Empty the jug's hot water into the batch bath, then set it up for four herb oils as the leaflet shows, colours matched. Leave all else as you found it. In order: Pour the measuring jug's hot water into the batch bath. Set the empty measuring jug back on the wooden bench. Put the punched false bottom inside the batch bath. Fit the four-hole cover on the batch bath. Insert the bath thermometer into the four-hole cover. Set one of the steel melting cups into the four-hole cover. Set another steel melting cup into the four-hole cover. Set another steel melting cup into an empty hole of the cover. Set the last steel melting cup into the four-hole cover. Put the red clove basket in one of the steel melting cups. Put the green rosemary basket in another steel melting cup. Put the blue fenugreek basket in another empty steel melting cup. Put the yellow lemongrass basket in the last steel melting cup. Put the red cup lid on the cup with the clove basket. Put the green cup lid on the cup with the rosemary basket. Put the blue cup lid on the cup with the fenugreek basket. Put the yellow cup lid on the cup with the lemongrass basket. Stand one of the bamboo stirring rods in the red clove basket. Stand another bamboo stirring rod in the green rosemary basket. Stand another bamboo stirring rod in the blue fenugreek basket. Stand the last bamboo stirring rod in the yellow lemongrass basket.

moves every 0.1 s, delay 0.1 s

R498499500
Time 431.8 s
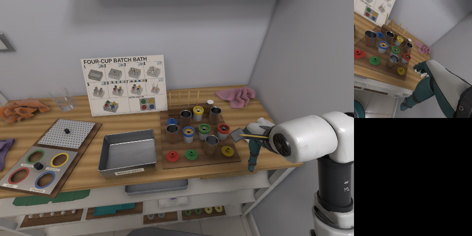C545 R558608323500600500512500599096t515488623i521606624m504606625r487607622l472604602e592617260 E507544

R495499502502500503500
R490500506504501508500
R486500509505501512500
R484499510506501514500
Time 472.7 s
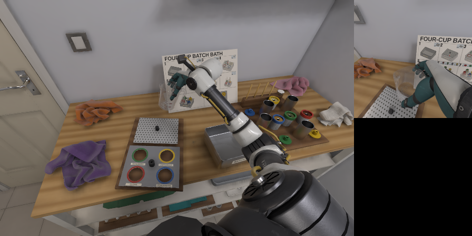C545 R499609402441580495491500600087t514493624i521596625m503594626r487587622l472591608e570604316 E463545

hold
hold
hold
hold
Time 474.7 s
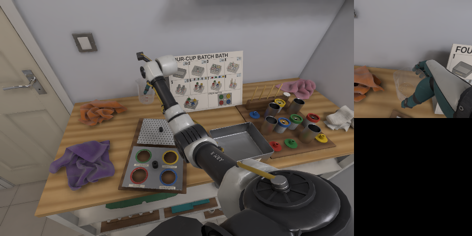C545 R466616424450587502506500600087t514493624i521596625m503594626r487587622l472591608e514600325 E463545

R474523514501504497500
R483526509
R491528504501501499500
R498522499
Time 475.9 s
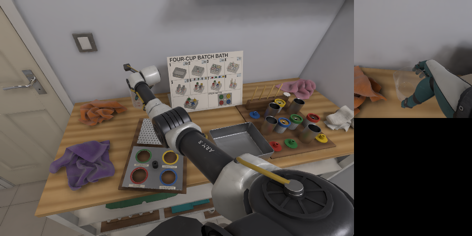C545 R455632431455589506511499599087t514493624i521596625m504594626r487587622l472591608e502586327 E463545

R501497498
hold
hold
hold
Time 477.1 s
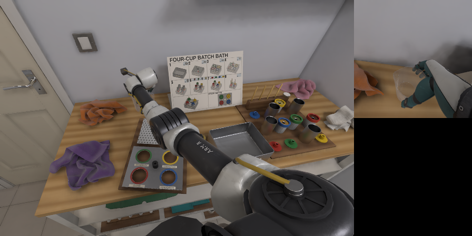C545 R456636429464593505511499599087t515493624i521596625m504594626r487587622l472591608e500586327 E463545

hold
hold
hold
R500499498t500514503i499489502m500495500
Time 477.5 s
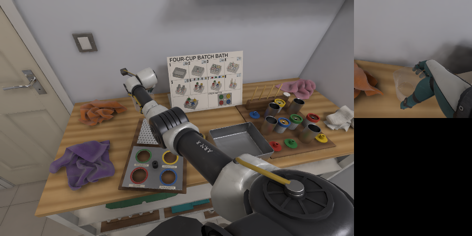C545 R456636429464593505511499599090t516490624i521596625m504594626r487587622l472591608e500586327 E463545

Rt500501500i500499500m500499500
Rt500498499i500502500m500502500r500502500l500502499
Rt500497498i500504500m500504500r500505500l500504499
Rt499492496i500510499m500518497r500517500l500513494
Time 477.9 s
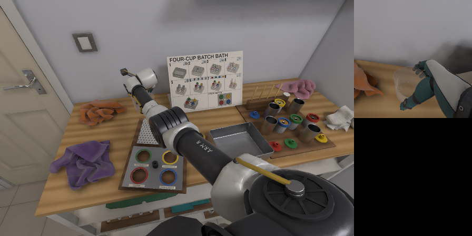C545 R456636429464593505511499599093t516488623i521598624m504594626r487587622l472591608e499586327 E463545

Rt502485491i500520493m500516496r500525495l500521488
Rt499485491i500514494m500514495
Rt497495497i500507496m500507496r500512495l500509493
Rt497504502r500505498
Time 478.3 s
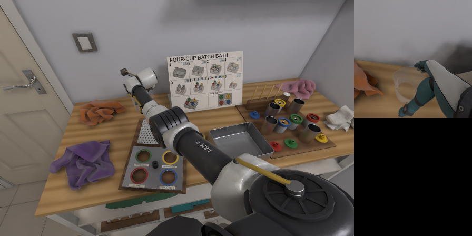C545 R456636429464593505511499599096t517475616i522615620m504611623r487611619l472610598e499586327 E463545

Rt500506504
Rt499504502l499503498
Rt501501500
R504491497500500501500l499503498
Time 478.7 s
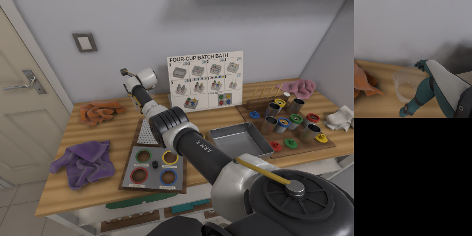C545 R456636429464593505511499599096t514478618i522615619m504615620r487616617l473611598e499586327 E463545

R509480495500500503500
R514472493501500505500
R516472488501500510500
R516476485501500514500
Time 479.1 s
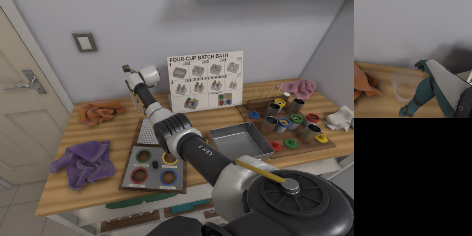C545 R459630428461592505511499599096t515479617i522615619m504615620r487616617l472613596e503592325 E463545

R514481483502499516500
R511483486502499515500
R506480490501499510500
R502473495500500505500
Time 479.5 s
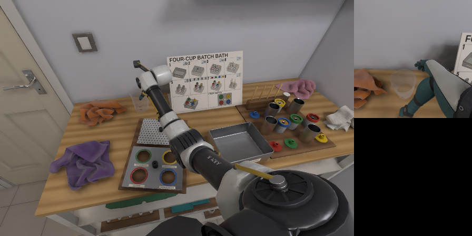C545 R463623423444583507511499599096t515478617i522615619m504615620r487616617l472613596e515605321 E463545

R500469497
R499470498
R499478498
R500488499
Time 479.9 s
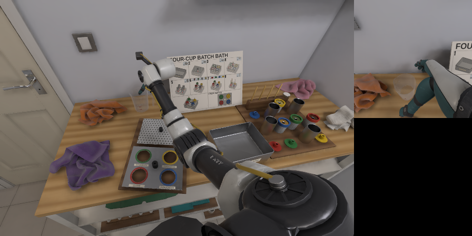C545 R464613422441580507511500599096t515478617i522615619m504615620r487616617l472613596e516604322 E463545

hold
hold
hold
hold
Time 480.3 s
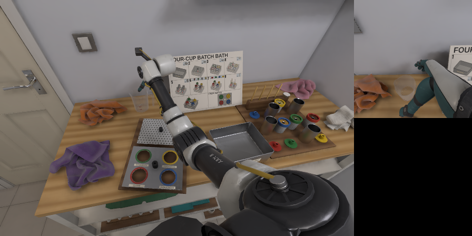C545 R464610422441580507511500599096t515478617i522615619m504615620r487616617l472613596e516603323 E463545

hold
R499499498
hold
hold
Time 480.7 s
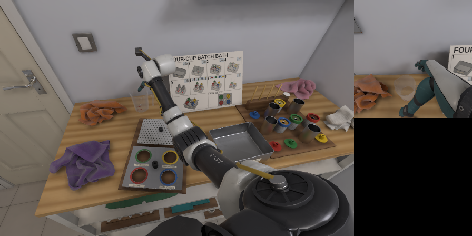C545 R464610422441580507511500599096t515478617i522615619m504615620r487616617l472613596e516603323 E463545

hold
Ri500499500
Rt500502501i500498501r500497501l500499500
Rt500504503i501495503m501497502r500474502l501487508
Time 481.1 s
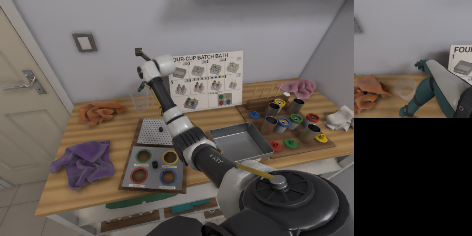C545 R464610422441580507511500599096t515478617i522615619m504615620r487616617l472613596e515603323 E463545

Rt500508505i502491505m502494504r501435484l504454509
Rt500509505i502490505m502492505r503431459l507431486
Ri501495502m502494503r503454452l506441459
Rt500503501l505471458
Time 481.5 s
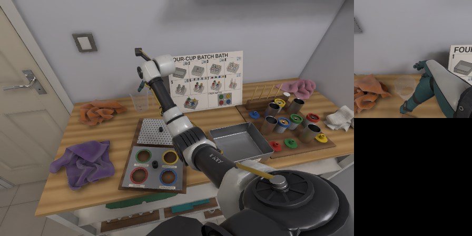C545 R464610422441580507511500599096t515485622i523607624m505610624r488554603l474568605e515603323 E463545

Ri500501500l501495474
Rl501500494
R499497499r501500498l500500498
R499492499r501500498l500500498e500493501
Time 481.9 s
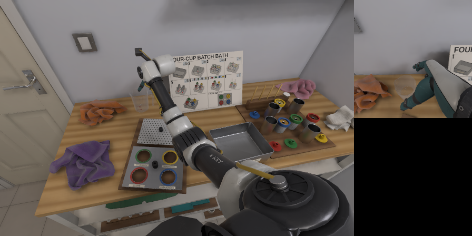C545 R464610422441580507511500599096t515488623i524606624m506607625r490540571l479539562e515603323 E463545

R500484498r500500498e501485500
R500475498r500501497e501476500
R500471498r500500498e501472500
R500472498r500500498e500473500
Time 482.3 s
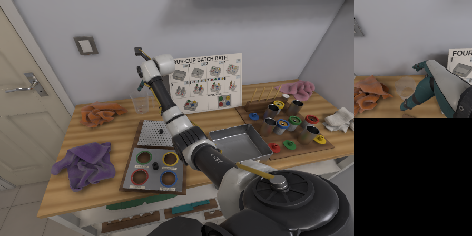C545 R463609422440580507511500599096t515488623i524606624m506607625r490540568l479539560e515602323 E463545

R500477498r500500499e501476500
R500485499e501480499
hold
hold
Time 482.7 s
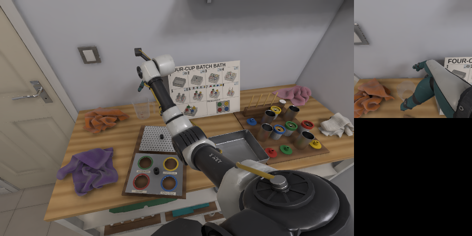C544 R463610423440580507511500599096t515488623i524606624m506607625r490540566l479539560e514602324 E463545

hold
hold
hold
hold
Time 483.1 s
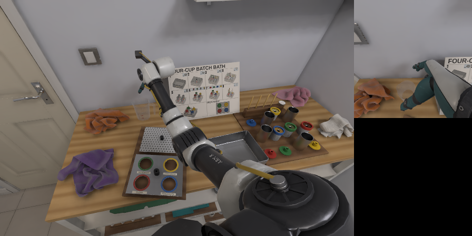C544 R463611423441580507511500599096t515488623i524606624m506607625r490540566l479539560e514603324 E463545

B495504492
B484512475
B473521457
B466526447
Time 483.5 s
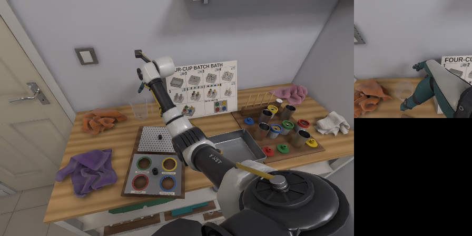C545 R463612422441580506511501599096t515488623i524606624m507607625r490540566l479539560e515602321 E463545

B465527446
B470522454
B482514471
hold
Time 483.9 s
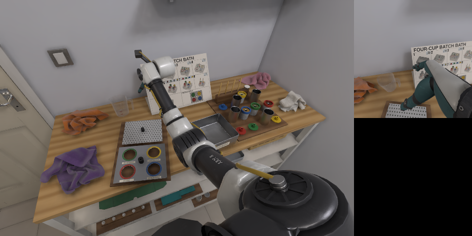C544 R462609423440580507511499599096t515488623i524606624m506607625r490540566l479539560e513603326 E463545

hold
R497504507
hold
hold
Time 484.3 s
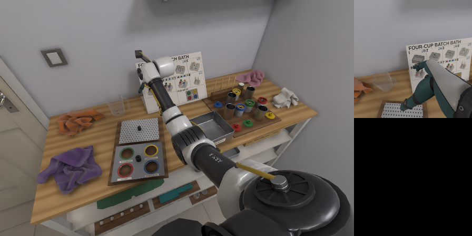C545 R463612423441580506511501599096t515488623i524606624m506607625r490540566l479539560e515602323 E463545

hold
hold
hold
hold
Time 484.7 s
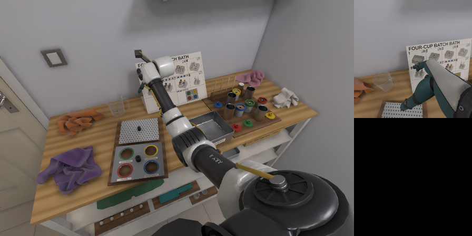C544 R463610423440580507511500599096t515488623i524606624m506607625r490540566l479539560e514603324 E463545

hold
hold
R497504492500500496500t500516501i500489501m500488500
R494513486499500492500t500517501i500488501m500487500
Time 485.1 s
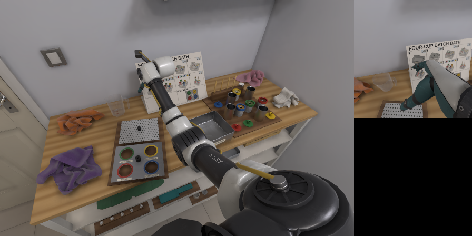C544 R463611423441580507511500599096t515488623i524606624m506607625r490540566l479539560e514602324 E463545

R491525480499500488500t500515501i500487500m500487500
R489532478499501485500t500513500i500489500m500487500
R488539477498501484500t500515500i500488500m500488500
R488540476498501483500t500514500i500488500m500488500
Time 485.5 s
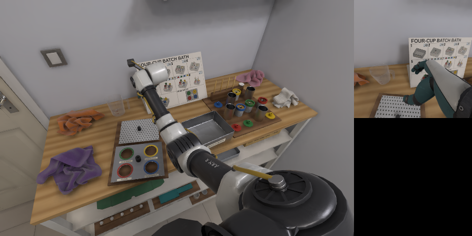C544 R460620417453588506511500599070t515506624i523590625m506591625r490540566l479539560e509606319 E463545

R489541476498500483500t500510500i500488500m500488500
R488541475498500483500t500502500i500490500m500489500
R488540476498500483500t500501500i500495500m500495500
R489537478498501484500t500499500i500499500m500501500
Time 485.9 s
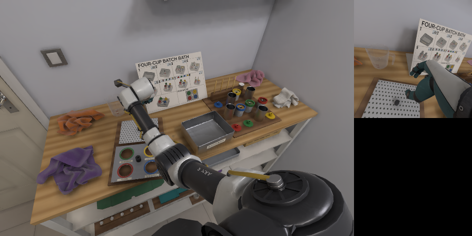C544 R457637408474596503512500599041t515520624i523575625m506576625r490540566l479539560e501609312 E463545

R490534480498501486500t501508499i500497499m500498499r500500499l500501499
R491530482499501488500t500502500i500499500m500498500r499500500
R493522486500500490500t501507499i500496499m500496499r500500499
R495516489499500493500t500499500i500501500m500501500r500500501
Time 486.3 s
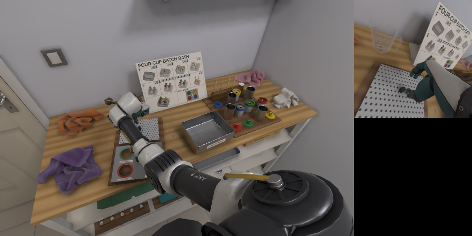C544 R454651401493600501513500599034t515523624i523572625m506573625r490540566l478539559e495608307 E463545

R498508494500500496500t500498500m500500501l501500501
Ri500501501
R500499498
Rr500500499
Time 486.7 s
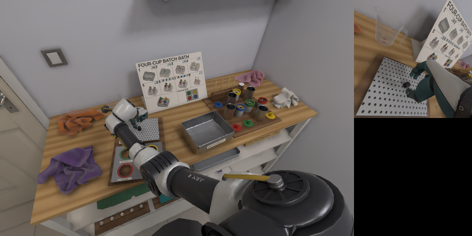C544 R453656398500600501513499599036t515522624i523573625m506573626r490540567l479539560e493608305 E463545

hold
hold
hold
R500507499t500502500i500498499m500498499
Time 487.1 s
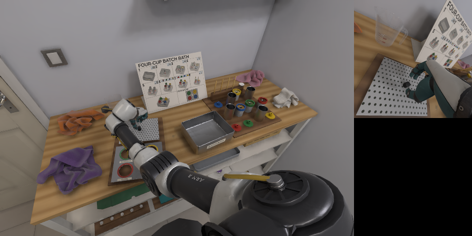C544 R453656398500600501513499599036t515522624i523572626m506572626r490540566l479539560e493608305 E463545

R500515498t500506499i500496499m500496499r500500498l500500498
R501521498t500504500i500495500m500495500r500501500l500499500
R501518499m500496500r500500501
R501511499500500500500t500502501r500500501l500500501
